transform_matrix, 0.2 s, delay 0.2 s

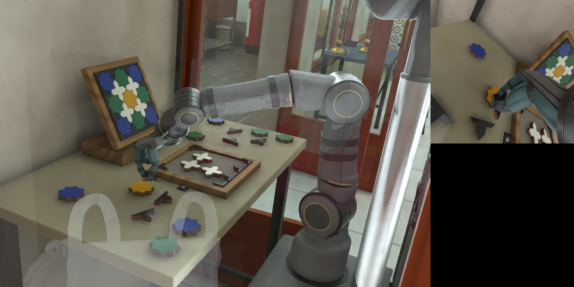R 457 136 63, 0 0 -100, 97 -22 0, 7, tips 13 24 104, 13 49 105, 6 37 55. Base. Camera -79 933 533, 39 -84 -37, -89 -45 8
matrix: 0.224 0.975 0.002 0.457 0.975 -0.224 0.003 0.136 0.003 0.002 -1.000 0.063; gripper: 0.007; thumb: 0.013 0.024 0.104; index: 0.013 0.049 0.105; middle: 0.006 0.037 0.055
base: 0.000 0.000 0.000

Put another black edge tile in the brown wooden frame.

matrix: 0.122 0.993 0.001 0.431 0.993 -0.122 -0.004 0.018 -0.004 0.002 -1.000 0.065; gripper: 0.000; thumb: 0.014 0.036 0.101; index: 0.015 0.039 0.102; middle: 0.006 0.037 0.054
